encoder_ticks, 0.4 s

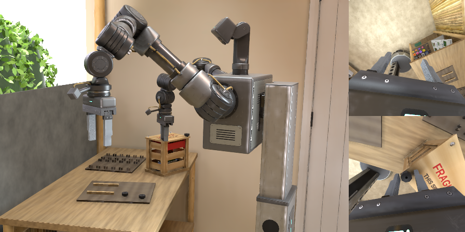R joints 108 36 -114 110 -72 9 116, 501 -267 202, 1 0 -100, 72 -69 1, 38. L joints 133 12 86 112 65 36 19, 280 610 383, -1 0 -100, 89 -46 -1, 80. Torso joints 777. Base. Camera -362 1524 618, 41 -90 -15, -91 -41 2
3281,2460,746,3303,1226,2147,3369,38,3566,2185,3029,3319,2789,2462,2268,80,777,0,0,2048

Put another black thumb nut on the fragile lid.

3326,2400,735,3328,1249,2186,3464,35,3565,2187,3031,3317,2788,2461,2270,80,778,0,0,2048
